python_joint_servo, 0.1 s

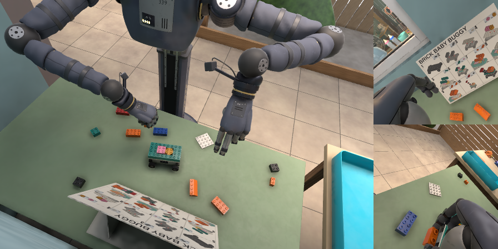R joints 73 26 -108 110 82 -38 -26, 336 38 127, 0 0 -100, -27 96 0, 15, tips 15 25 124, 15 66 125, 7 45 63, -10 43 56, -22 42 51. L joints 49 85 -45 132 63 -70 50, 446 329 334, 0 0 -100, -100 0 0, 76, tips 15 -1 124, 24 -92 125, 7 -92 125, -10 -41 66, -21 -39 59. Torso joints 757. Base. Camera 831 290 883, -58 -11 -81, -29 96 8
right.servo_j([1.272, 0.455, -1.876, 1.913, 1.431, -0.656, -0.447])
right.gripper.move(0.015)
right.move_thumb(0.015, 0.025, 0.124)
right.move_index(0.015, 0.066, 0.125)
right.move_middle(0.007, 0.045, 0.063)
right.move_ring(-0.010, 0.043, 0.056)
right.move_little(-0.022, 0.042, 0.051)
left.servo_j([0.862, 1.478, -0.788, 2.307, 1.097, -1.224, 0.866])
left.gripper.move(0.076)
left.move_thumb(0.015, -0.001, 0.124)
left.move_index(0.024, -0.092, 0.125)
left.move_middle(0.007, -0.092, 0.125)
left.move_ring(-0.010, -0.041, 0.066)
left.move_little(-0.021, -0.039, 0.059)
torso.move(0.757)
base.move(0.000, 0.000, 0.000)

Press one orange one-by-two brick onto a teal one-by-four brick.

right.servo_j([1.266, 0.303, -1.836, 1.772, 1.434, -0.674, -0.380])
right.gripper.move(0.000)
right.move_thumb(0.016, 0.043, 0.119)
right.move_index(0.018, 0.049, 0.120)
right.move_middle(0.007, 0.044, 0.063)
right.move_little(-0.021, 0.041, 0.052)
left.servo_j([0.861, 1.479, -0.789, 2.307, 1.098, -1.221, 0.866])
left.move_thumb(0.015, 0.000, 0.124)
left.move_ring(-0.010, -0.041, 0.065)
